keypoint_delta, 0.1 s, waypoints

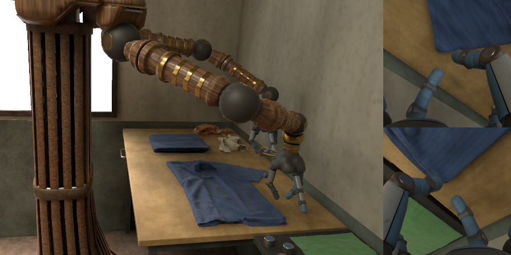R 385 580 1249, -3 100 0, 96 2 26, 27, tips 0 -24 179, 146 0 158, 0 23 179, -143 0 160. L 391 560 1713, -3 100 -1, -97 -3 -22, 27, tips 0 24 178, 145 0 159, 0 -23 178, -146 0 158. Base. Camera 1484, 2 26 97, 100 -7 0

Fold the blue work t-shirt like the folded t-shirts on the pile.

R500507498501501500510499499t500500500i501500500m500501500r497500497 L504507502510500503501498501t500500500i502500499m500499500r500500500 B501500500
